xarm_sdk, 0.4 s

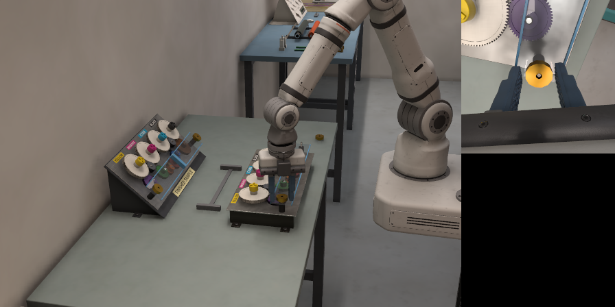R 395 282 92, 0 0 -100, -93 -36 0, 37. Base. Camera 105 1619 823, 28 -87 -41, -96 -29 -3
arm.set_servo_cartesian([394.6, 282.2, 91.6, 179.9, 0.0, -69.0])
arm.set_gripper_position(285)
base.move(0.0, 0.0, 0.0)

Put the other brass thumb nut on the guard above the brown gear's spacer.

arm.set_servo_cartesian([394.2, 261.2, 114.5, 179.8, 0.0, -67.1])
arm.set_gripper_position(324)
